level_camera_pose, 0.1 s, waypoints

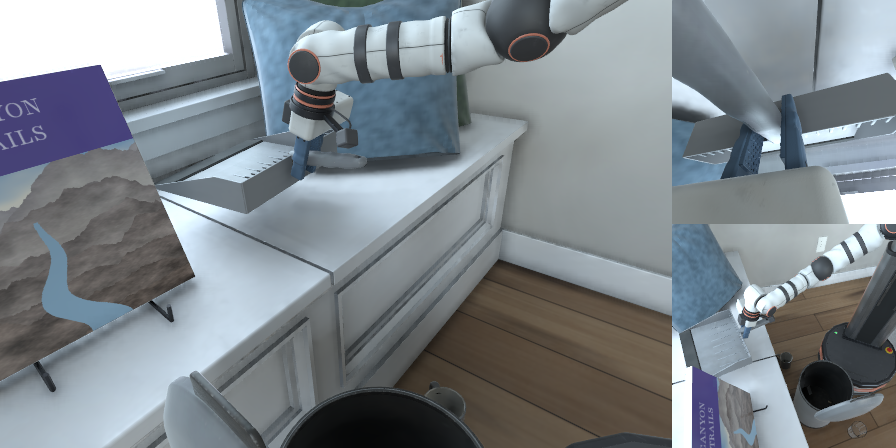R -77 296 702, -26 95 16, -52 0 -85, 24. Camera 925, -3 50 87, 100 5 0
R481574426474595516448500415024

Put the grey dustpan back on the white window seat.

R481579425474595516448500415000
